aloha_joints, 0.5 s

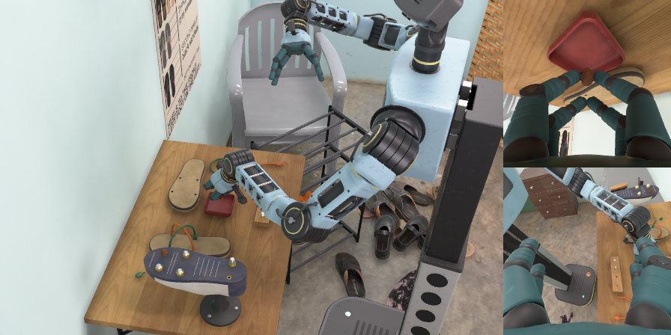R joints 48 51 -35 108 -56 88 -135, 390 -102 418, -30 80 -51, 95 24 -19, 112, tips 19 -66 131, 19 66 131, -19 66 131, -19 -66 131. L joints 30 19 -48 79 -150 57 100, 565 67 70, 44 -27 -86, 52 86 0, 14, tips 18 15 131, 19 -15 131, -19 -8 128, -19 7 129. Torso joints 866. Base. Camera -13 1266 1341, 27 -70 -66, -93 -37 0
[0.532, 0.330, -0.846, 1.372, -2.623, 1.002, 1.737, 0.12, 0.018, 0.015, 0.131, 0.019, -0.015, 0.131, -0.019, -0.008, 0.128, -0.019, 0.007, 0.129, 0.840, 0.887, -0.603, 1.888, -0.969, 1.533, -2.358, 1.00, 0.019, -0.066, 0.131, 0.019, 0.066, 0.131, -0.019, 0.066, 0.131, -0.019, -0.066, 0.131, 0.866, 0.000, 0.000, 0.000]

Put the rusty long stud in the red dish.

[0.568, 0.227, -0.867, 1.141, -2.642, 0.874, 1.693, 0.00, 0.018, 0.009, 0.129, 0.019, -0.006, 0.128, -0.019, -0.007, 0.128, -0.019, 0.007, 0.128, 0.838, 0.888, -0.602, 1.890, -0.968, 1.532, -2.359, 1.00, 0.019, -0.066, 0.131, 0.019, 0.066, 0.131, -0.019, 0.066, 0.131, -0.019, -0.066, 0.131, 0.866, 0.000, 0.000, 0.000]
